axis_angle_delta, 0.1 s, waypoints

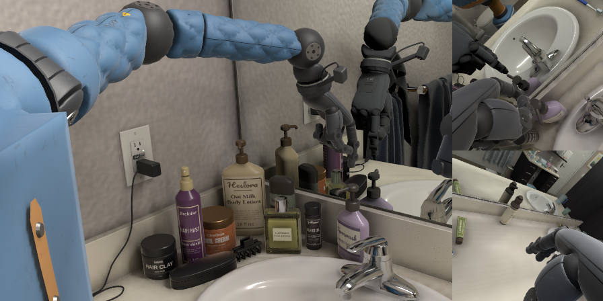R 427 69 436, 0 0 -100, 100 0 0, 96, tips 17 -13 122, 29 106 124, 6 107 125, -18 107 121. L 415 713 232, -23 -19 -95, -74 -60 30, 0, tips 35 -77 95, 29 -104 123, 6 -41 64, -13 -38 60. Camera 245 -211 531, -3 96 -28, 100 1 -8

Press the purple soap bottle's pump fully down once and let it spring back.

right position: -0.1 0.0 0.0; rotation: 0.68 -0.71 -0.20 0.1
left position: -3.6 -2.9 5.1; rotation: -0.31 0.88 -0.36 0.3; thumb: 0.0 0.0 0.0; index: 0.1 -0.5 -0.2; middle: 0.0 0.0 0.1; ring: 0.0 0.0 0.0
